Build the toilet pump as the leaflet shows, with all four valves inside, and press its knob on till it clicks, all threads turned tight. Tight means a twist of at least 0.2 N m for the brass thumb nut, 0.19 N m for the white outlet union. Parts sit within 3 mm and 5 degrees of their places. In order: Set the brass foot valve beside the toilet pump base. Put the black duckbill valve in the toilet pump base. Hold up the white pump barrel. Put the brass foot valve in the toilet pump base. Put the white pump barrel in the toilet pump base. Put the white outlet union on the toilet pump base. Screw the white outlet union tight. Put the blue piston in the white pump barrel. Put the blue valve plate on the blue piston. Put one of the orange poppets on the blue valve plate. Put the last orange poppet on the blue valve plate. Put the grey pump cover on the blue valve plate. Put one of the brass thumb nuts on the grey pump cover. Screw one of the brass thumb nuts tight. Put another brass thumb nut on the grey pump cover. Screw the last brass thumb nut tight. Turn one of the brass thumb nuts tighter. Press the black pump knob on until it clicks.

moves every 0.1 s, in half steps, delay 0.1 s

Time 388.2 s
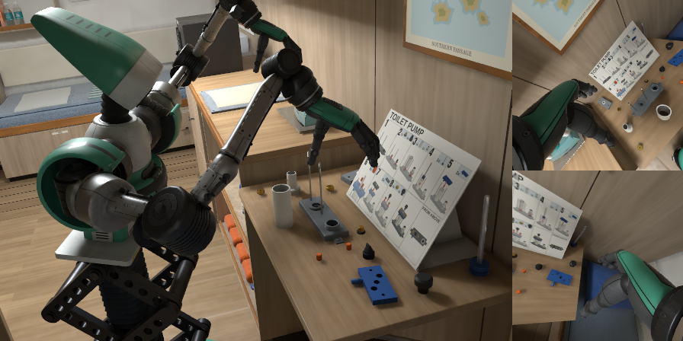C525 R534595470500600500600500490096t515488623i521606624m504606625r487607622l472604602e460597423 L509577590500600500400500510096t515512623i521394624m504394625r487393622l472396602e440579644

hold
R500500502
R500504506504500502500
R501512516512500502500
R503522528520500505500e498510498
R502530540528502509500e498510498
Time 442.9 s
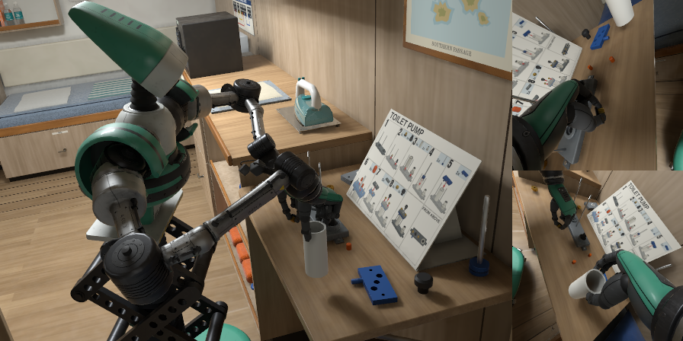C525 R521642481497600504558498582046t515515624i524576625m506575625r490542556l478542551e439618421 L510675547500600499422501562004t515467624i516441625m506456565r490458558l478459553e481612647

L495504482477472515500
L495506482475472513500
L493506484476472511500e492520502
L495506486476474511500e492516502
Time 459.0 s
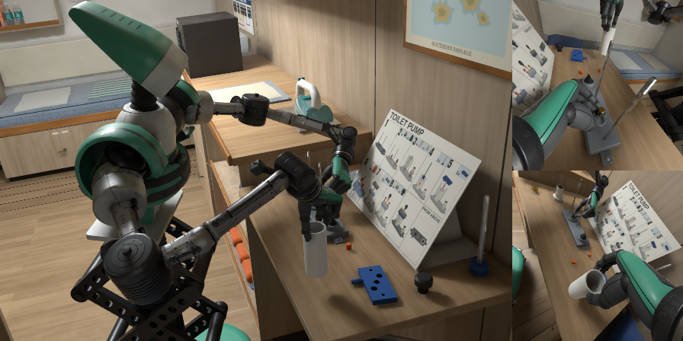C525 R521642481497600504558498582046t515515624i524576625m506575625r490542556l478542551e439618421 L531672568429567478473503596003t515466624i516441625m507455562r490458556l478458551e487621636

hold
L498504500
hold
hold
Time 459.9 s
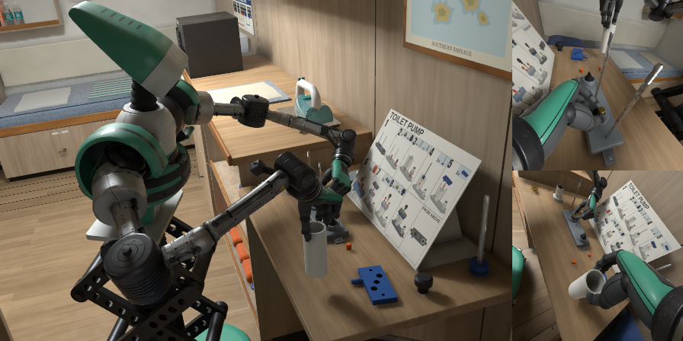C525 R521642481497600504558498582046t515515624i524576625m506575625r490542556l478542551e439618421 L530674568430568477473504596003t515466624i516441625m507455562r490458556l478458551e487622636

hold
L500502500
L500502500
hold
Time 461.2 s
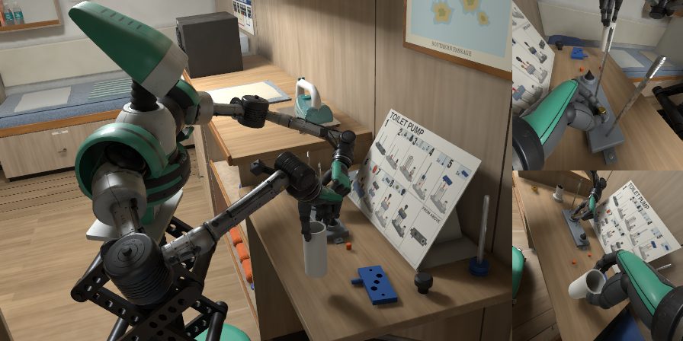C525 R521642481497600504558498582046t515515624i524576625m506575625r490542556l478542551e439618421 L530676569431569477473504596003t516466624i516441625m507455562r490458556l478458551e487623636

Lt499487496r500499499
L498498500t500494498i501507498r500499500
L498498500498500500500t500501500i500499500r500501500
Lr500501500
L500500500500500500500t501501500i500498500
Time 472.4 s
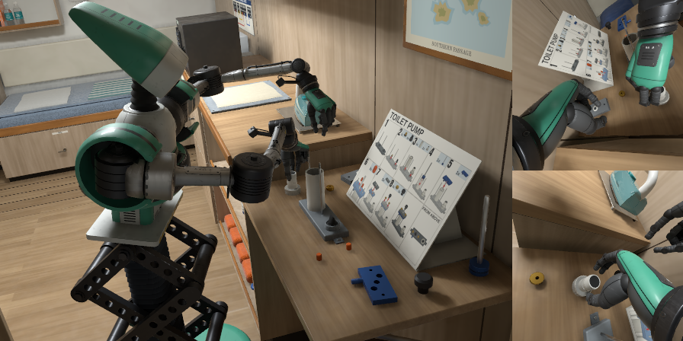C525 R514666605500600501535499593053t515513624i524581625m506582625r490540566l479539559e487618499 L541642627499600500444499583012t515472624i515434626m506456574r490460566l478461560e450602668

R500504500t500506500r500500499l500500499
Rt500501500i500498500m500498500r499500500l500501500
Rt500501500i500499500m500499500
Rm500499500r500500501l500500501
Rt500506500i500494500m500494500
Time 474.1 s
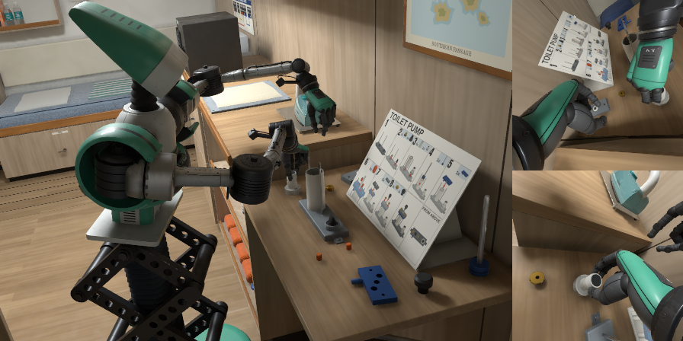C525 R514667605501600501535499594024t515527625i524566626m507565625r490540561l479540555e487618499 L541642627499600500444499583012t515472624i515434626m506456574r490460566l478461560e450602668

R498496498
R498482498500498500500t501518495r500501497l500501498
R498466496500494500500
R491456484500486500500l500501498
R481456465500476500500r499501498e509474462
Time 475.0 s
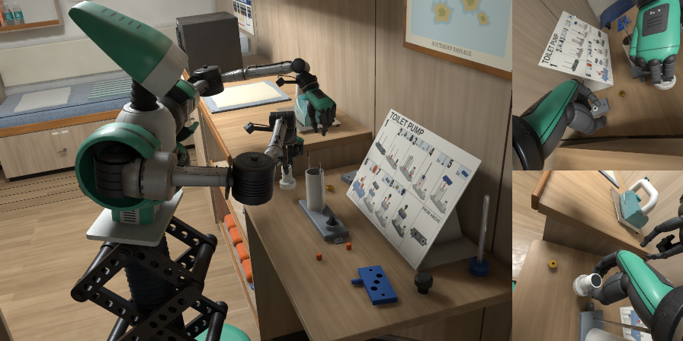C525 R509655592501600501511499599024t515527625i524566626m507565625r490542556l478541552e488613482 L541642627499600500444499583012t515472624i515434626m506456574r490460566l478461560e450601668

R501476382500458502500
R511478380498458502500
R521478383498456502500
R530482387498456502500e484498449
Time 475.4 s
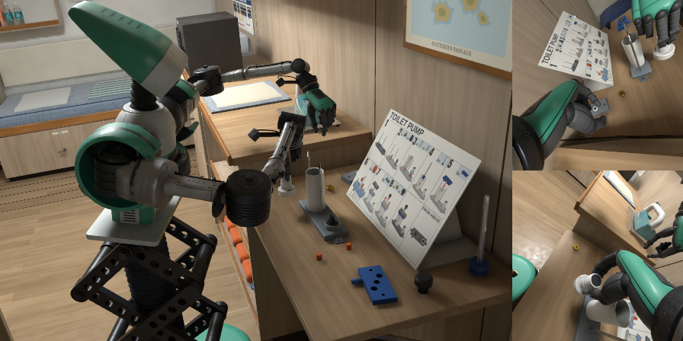C525 R510650568501600501482499598024t515527625i524566626m507565625r490543555l478542551e484615466 L541642627499600500444499583012t515472624i515434626m506456574r490460566l478461560e450601668

R542486394498458502500e489494466
R552486402498458502500e497490484
R561490416500458502500e506490508
R569498433500458502500e513484529
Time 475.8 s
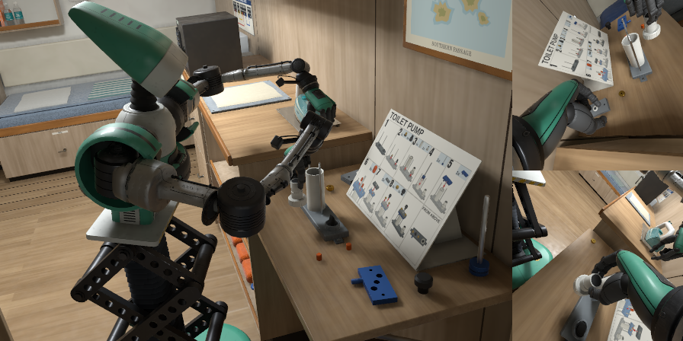C525 R517647550501600501458499591024t515527625i524566626m507565625r490543555l478542551e483614461 L541642627499600500444499583012t515472624i515434626m506456574r490460566l478461560e450601668

R576506453498460500500e522476555
R575512471498466500500e525474573
R561514488498476500500
R542514496498484500500
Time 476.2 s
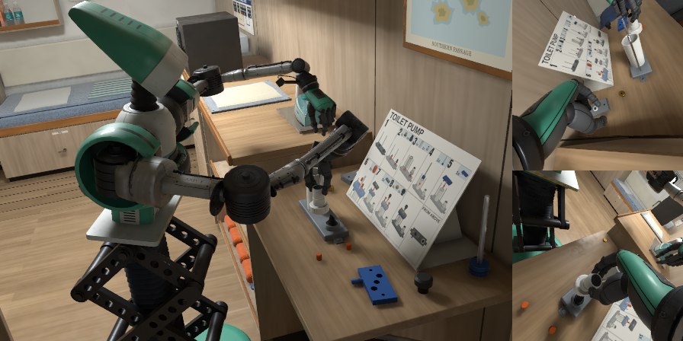C525 R533648539500600502434499575024t515527625i524566626m507565625r490543555l478542551e487610473 L541642627499600501444499583012t515472624i515434626m506456574r490460566l478461560e449601668

R524510499
R512504500
hold
R502500500
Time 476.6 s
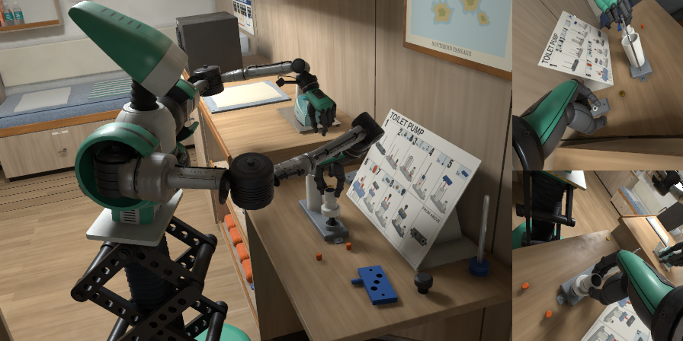C525 R537650539500600501430499572024t515527625i524566626m507565625r490543555l478542551e488609479 L541642627499600500444499583012t515472624i515434626m506456574r490460566l478461560e450601668

hold
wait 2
R500500500
R500506498
R500510498502498500500
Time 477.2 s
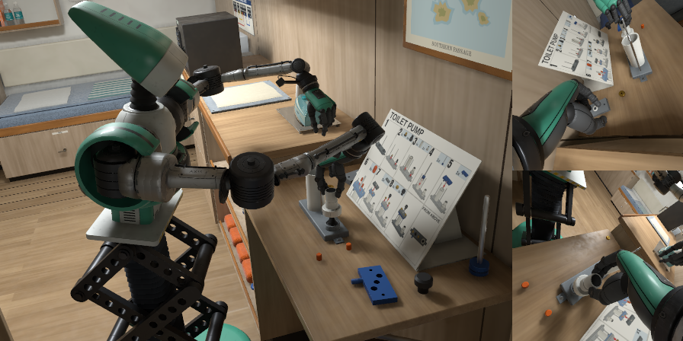C525 R538650539500600501430500572024t515527625i524566626m507565625r490543555l478542551e488609479 L541642627499600500444499583012t515472624i515434626m506456574r490460566l478461560e450601668

R500510500
R500510500
R500510500
R498512500
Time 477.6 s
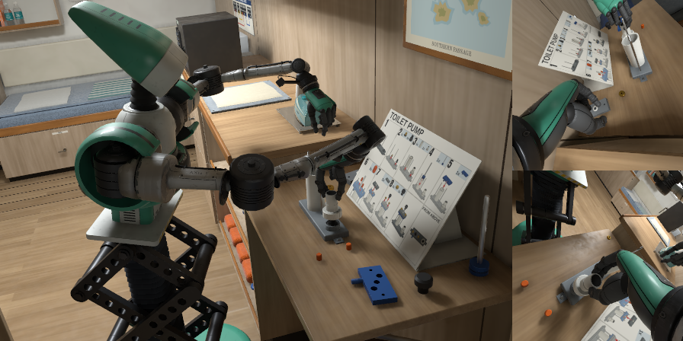C525 R538653539500600502430499571024t515527625i524566626m507565625r490543555l478542551e488610479 L541642627499600500444499583012t515472624i515434626m506456574r490460566l478461560e450601668

R498510500
R498510500
R500510500
R500510500
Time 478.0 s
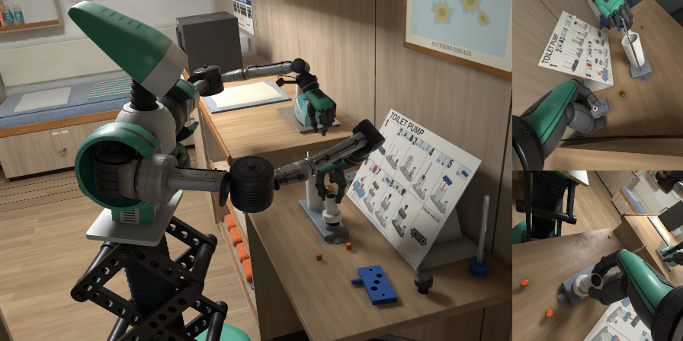C525 R538655539500600502430499571024t515527625i524566626m507565625r490543555l478542551e488611479 L541642627499600500444499583012t515472624i515434626m506456574r490460566l478461560e450601668

R500510500
R498510500
R498510500
R500510500
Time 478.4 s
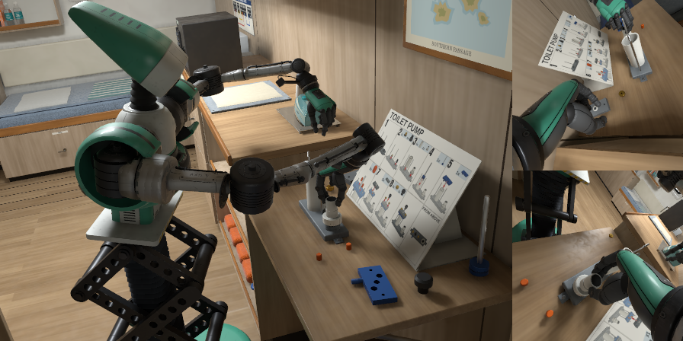C525 R538657539500600502430499571024t515527625i524566626m507565625r490543555l478542551e488612479 L541642627499600500444499583012t515472624i515434626m506456574r490460566l478461560e450601668

R500510500
R500510500
R498510500
R498508500
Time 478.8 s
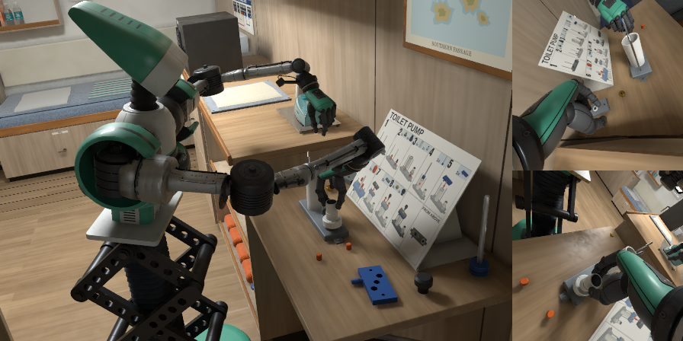C525 R538659539500600502430499571024t515527625i524566626m507565625r490543555l478542551e488613479 L541642627499600500444499583012t515472624i515434626m506456574r490460566l478461560e450601668

hold
R500500500
hold
R500500500
hold
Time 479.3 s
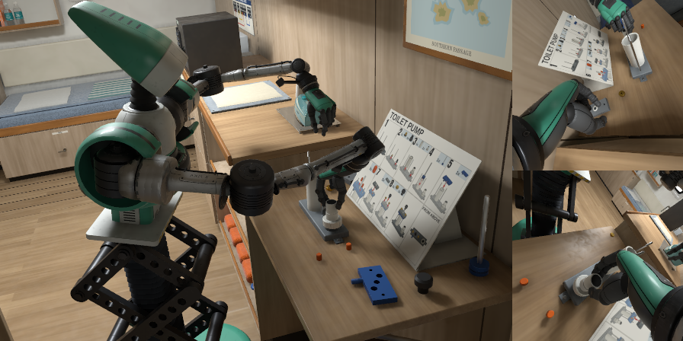C525 R538659539500600502430499571024t515527625i524566626m507565625r490543555l478542551e488613479 L541642627499600500444499583012t515472624i515434626m506456574r490460566l478461560e450601668

hold
hold
R500500500500522500500
R500500500500546500500t503518495i499490498m499491497
R500502498500576500500
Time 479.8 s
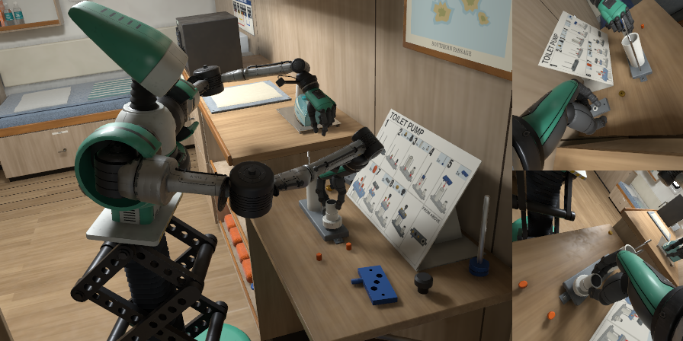C525 R538659539501600501441499580024t515527625i524566626m507565625r490543555l478542551e487615474 L541642627499600500444499583012t515472624i515434626m506456574r490460566l478461560e450601668

R500502500500596500500e466518401
R500502500500608500500
R500504500502610500500
R500504500502606500500e465490427
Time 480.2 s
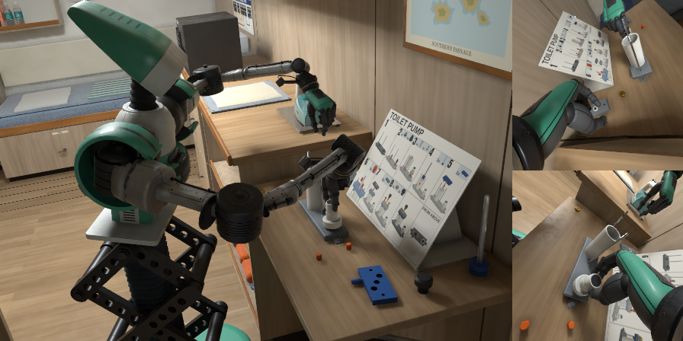C525 R538659539501600501497499600023t515526625i524565626m506563625r490543555l478542551e481617460 L540642627499600500444499583012t515472624i515434626m506456574r490460566l478461560e449601668

R500504500502602500500m500494497
R500502500500600500500e483488467
R500502500500600500500
R502502500500604500500
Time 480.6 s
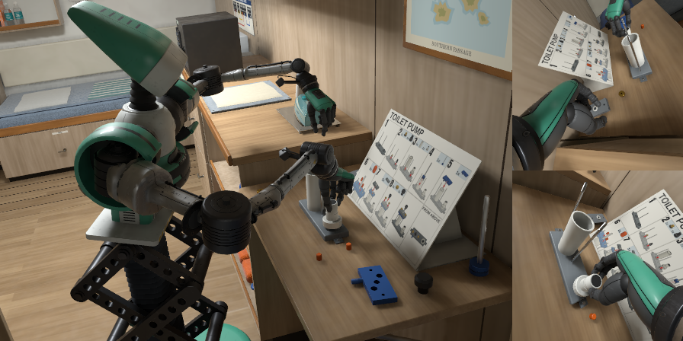C525 R538659538501600501562499578023t514526625i524565626m506563625r490543555l478542551e476615449 L540642627499600500444499583012t515472624i515434626m506456574r490460566l478461560e450601668

R502502500500608500500
R502502502500610500500
R504502502498610500500e534506563
R504500500498610500500t506519495m500494498
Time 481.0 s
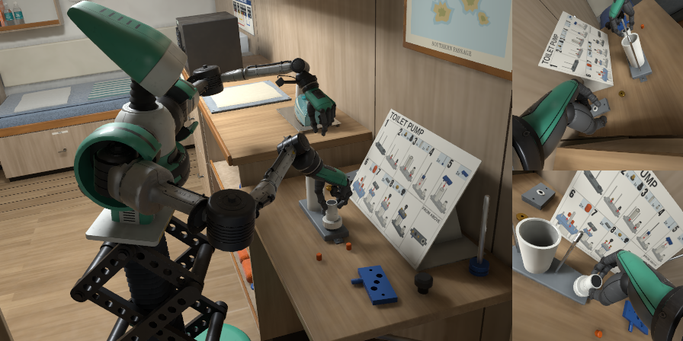C525 R538659538500600503600500508023t513526624i524564626m506563625r490543555l478542551e479616455 L540642627499600501444499583012t515472624i515434626m506456574r490460566l478461560e450601668

R504500500498612500500
R502500500498612502500e534504599
R502500502498612502500e534474599
R502500502496598502500e527454585
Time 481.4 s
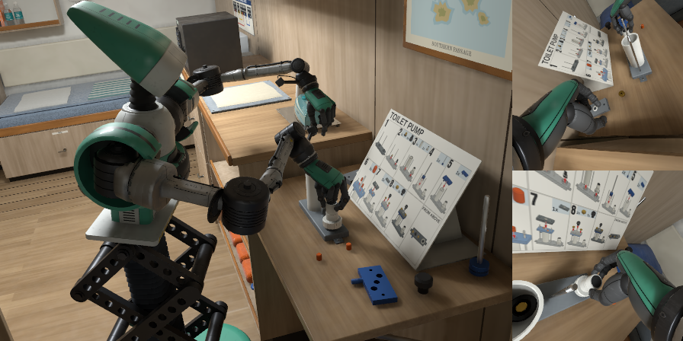C525 R537659538500600503583502444023t513525625i524564626m506563625r490543555l478542551e484618468 L540642627499600501444499583012t515472624i515434626m506456574r490460566l478461560e449601668

R504498500496578502500e519454571
R504498500498548502500t508520495e510468546
R504498500498524500500
hold
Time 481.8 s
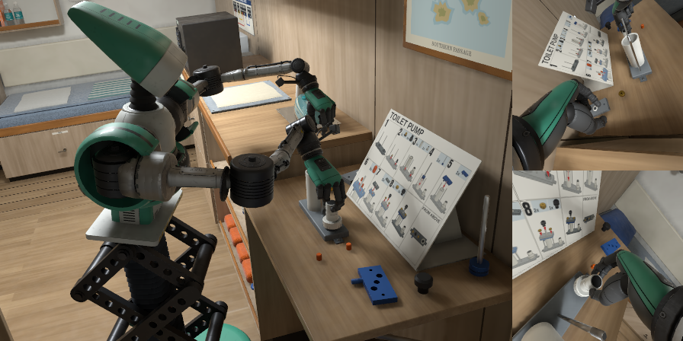C525 R537660538501600502549502413023t513525625i524564626m506563625r490543555l478542551e488610481 L540642627499600500444499583012t515472624i515434626m506456574r490460566l478461560e450601668

hold
hold
R502500500500500500500t509520495
hold
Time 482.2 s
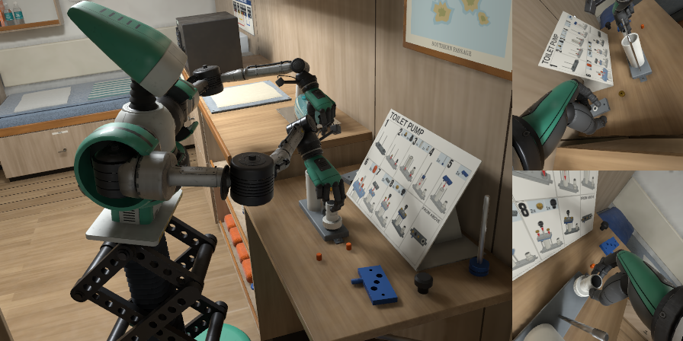C525 R537660538501600502548501412023t513526625i524564626m506564625r490543555l478542551e488610482 L540642627499600500444499583012t515472624i515434626m506456574r490460566l478461560e449601668

R502500500
hold
Rt506516496i498492497m500495498
R506500500t502506499i499497499m500498499
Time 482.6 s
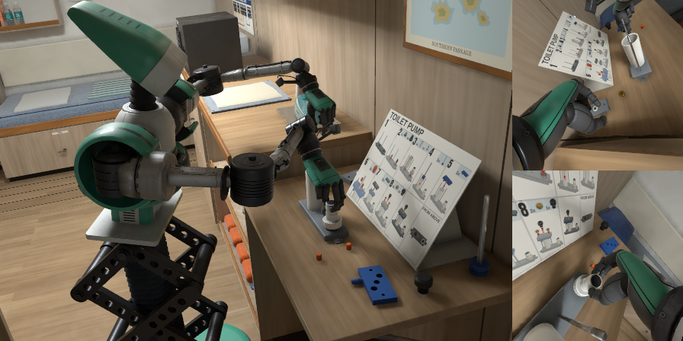C525 R537660538501600502548501412024t515526625i524565626m506563625r490543555l478542551e488610482 L540642627499600500444499583012t515472624i515434626m506456574r490460566l478461560e450601668

R508500500498498502500t500499500i500501500m500501500e502486504
Rt500499500e502480504
Rt501499500i500502500m500502500
R504498500500498500500t501499500i500503500m500502500e502484500
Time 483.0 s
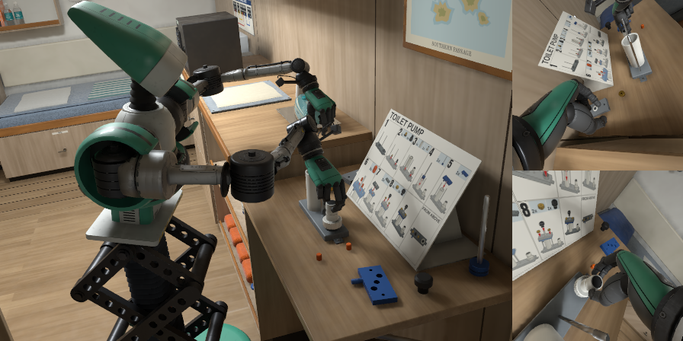C525 R538660538501600502549501413028t513522625i524566626m506565625r490543555l478542551e489607482 L541642627499600500444499583012t515472624i515434626m506456574r490460566l478461560e449601668

R500498498500496500500t501497500i500506500m500506500r500499501l500500501e502480496
R500498498500480500500t501492499i500510500m500511500r500498504l500498503e501472484
R500498498500458500500t502492499i500508500m501509500l501498505
R502498500500428500500t501497500i500504500m501505500r500498506l501497504
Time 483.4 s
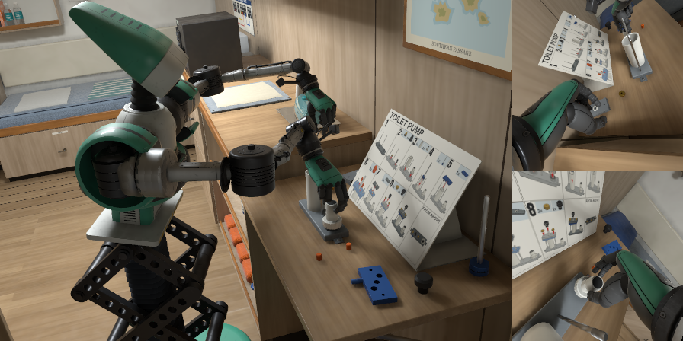C525 R538660538501600502561501421044t515516624i524575626m506575625r490541559l478540554e489603479 L541642627499600500444499583012t515472624i515434626m506456574r490460566l478461560e450601668

R500500498500404500500t500501500r500500504l501499504
R500500500500392500500t500503500r500500503l500499504
R500500500500390498500r500500502l500500503
R500500500500388498500r500500502e463494411
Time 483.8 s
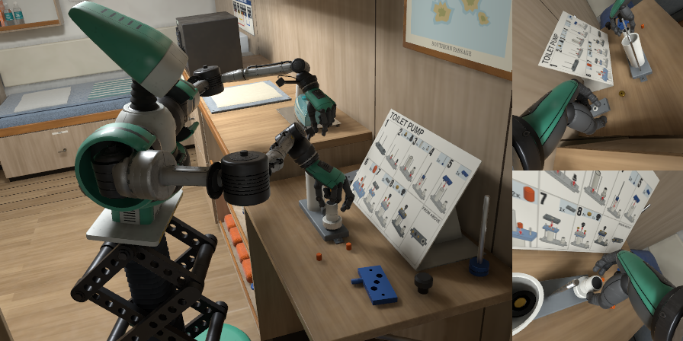C525 R538660538500600501598500478044t515517624i524576626m506576625r490541563l478539558e485601462 L541642627499600500444499583012t515472624i515434626m506456574r490460566l478461560e450601668

R498500500502388500500r500500502
R500498500502392500500r500500502l501500501
R500500500502396498500e474502455
R502500500502400498500
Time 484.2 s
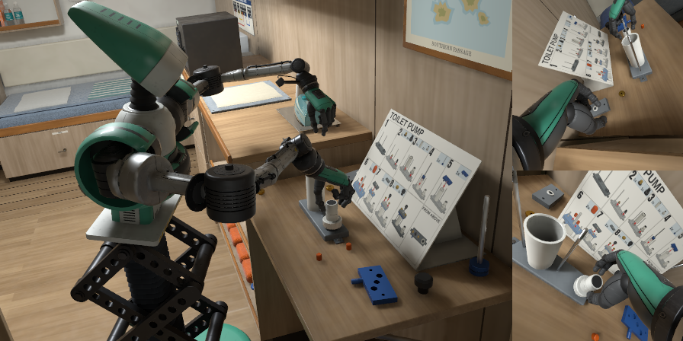C525 R538660538500600501591500542044t515517624i524576626m507576625r490541565l479539559e479601452 L540642627499600500444499583012t515472624i515434626m506456574r490460566l478461560e449601668

R502498502502406500500
R500498502502410500500
R500498502502408500500
R500500500502406500500
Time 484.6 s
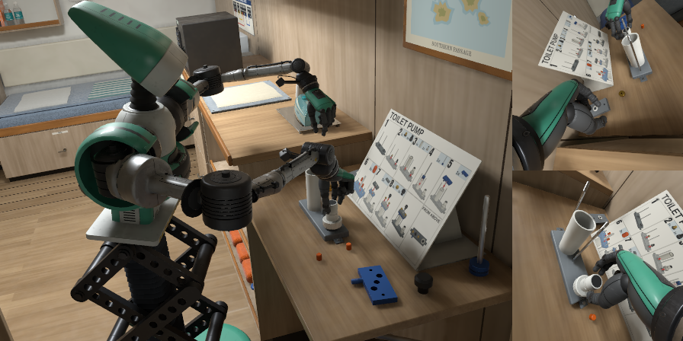C525 R538660538501600500539499592044t515517624i524576626m507576625r490541566l479539560e478605450 L541642627499600500444499583012t515472624i515434626m506456574r490460566l478461560e450601668

R500500502502400500500
R498500502502394500500
R498498502502388500500e538510596
R498498500500388500500
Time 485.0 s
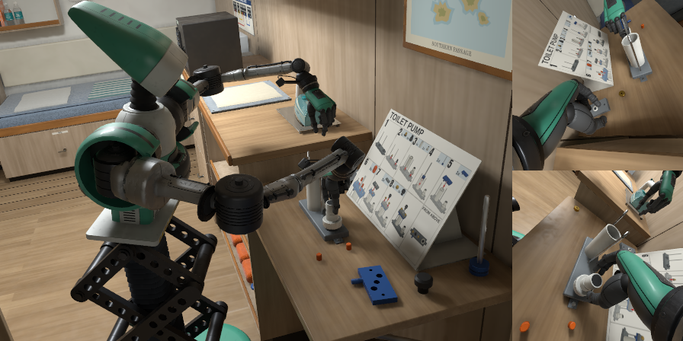C525 R538660539501600502479498598044t515518624i524576626m507576625r490541566l479539560e482611458 L541642627499600501444499583012t515472624i515434626m506456574r490460566l478461560e449601668

R498496500500406500500
R498498500498428500500e520484591
R500498500498458498500
R500498498498482498500
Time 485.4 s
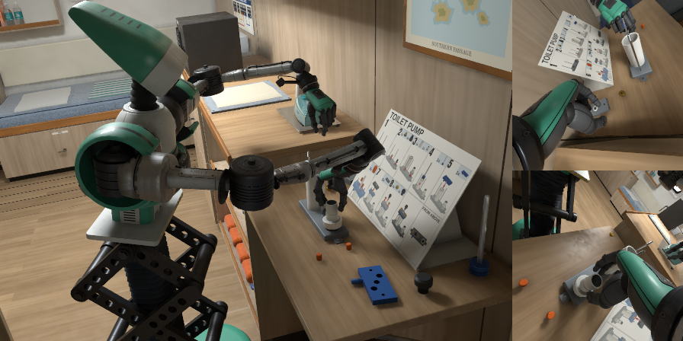C525 R538660539500600503427499569044t515518624i524576626m507576625r490541566l479539560e488610478 L541642627499600501444499583012t515472624i515434626m506456574r490460566l478461560e450601668

hold
hold
hold
Rt500504500i500494499m500496500
Rt500510500i500489499m500490500
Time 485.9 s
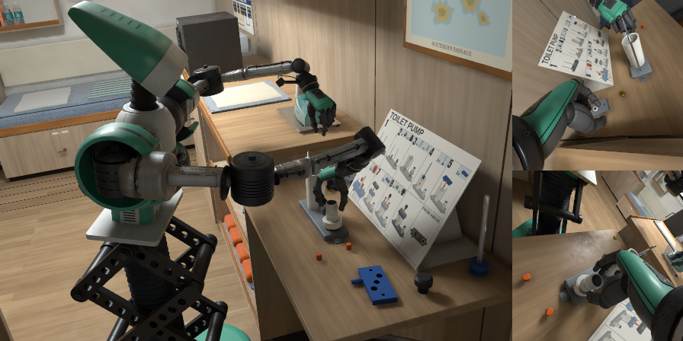C525 R537660539501600502425499566044t515518624i524576626m507576625r490541566l479539560e488608481 L541642627499600500444499583012t515472624i515434626m506456574r490460566l478461560e450601668

R500500500t500511500i500487500m500488500
R500500500500502500500t500511500i500490500m500488500
Rt500499500i499501500m500495500
R500500500500502500500t500504499i499497499m500499499
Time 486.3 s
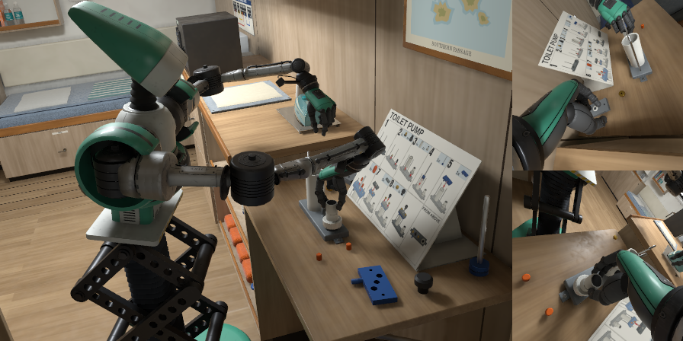C525 R537659539501600502426499567025t515525625i525566626m507565626r490541566l479539560e488608480 L540642627499600500444499583012t515472624i515434626m506456574r490460566l478461560e449601668

R502502498500502500500t501511497i498494498m499497497r500500498l500500498
R502500498500506500500t501513496i499493498m499496497r500500497l500500497
R500500500500522500500t501512497l501500497
R500500500500546500500t501512497i499491498m500494498r500500497l501500497
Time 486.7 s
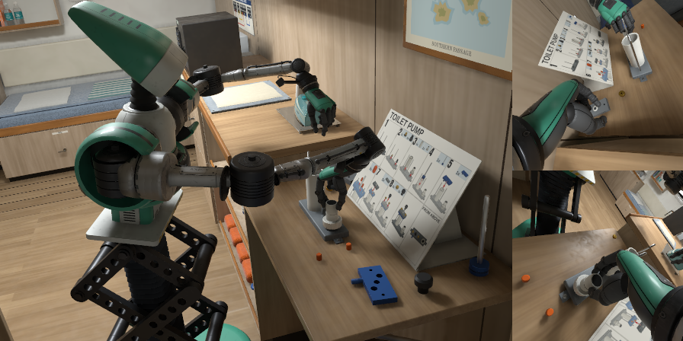C525 R538660539501600502427499568025t515527624i524567626m506566625r490541564l479539558e488609480 L541642627499600500444499583012t515472624i515434626m506456574r490460566l478461560e450601668

R502500500500576500500t502514497m500494498r500500497e479502411
R502502500500598500500l500500498
R502502500500608500500t502515496i498490497m500494498r500500497l500500498
R500502500502610500500t501515496l500500498e462478406
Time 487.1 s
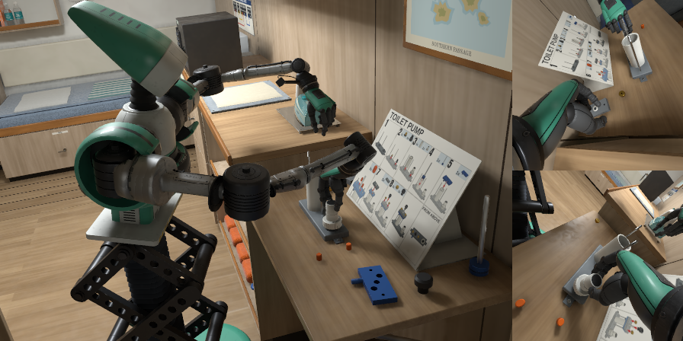C525 R538660539501600501474499597024t515527624i525566626m506565625r490540560l479539555e483609460 L540642627499600500444499583012t515472624i515434626m506456574r490460566l478461560e449601668

R502502500502604500500r500501497l500501498
R502502500502596500500l500501498
R502500500502590500500e483448471
R502500500502586500500t502517496i498492498r499501499l500501499
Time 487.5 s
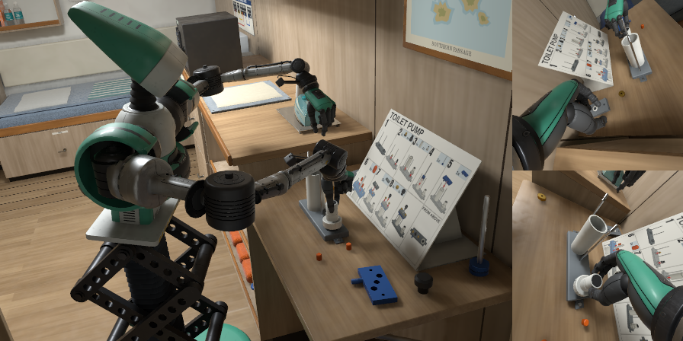C525 R538660538501600501542499591024t514526624i524565625m506564624r490541557l479540552e478600449 L540642627499600500444499583012t515472624i515434626m506456574r490460566l478461560e450601668

R504500500502586502500e500470502
R504500500500590502500
R504500500500594500500r500501499l500501499
R504500500498600500500
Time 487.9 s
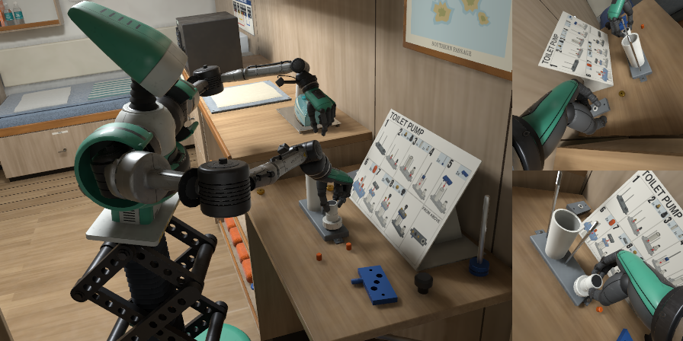C525 R538660538500600502586499551024t514526624i524565625m506564624r490542557l478541552e478596451 L540642627499600500444499583012t515472624i515434626m506456574r490460566l478461560e450601668

R504500498500608500500e532498561
R504500498498614500500
R504500498498614500500t505517496m500496499
R504500498498614502500e534514599
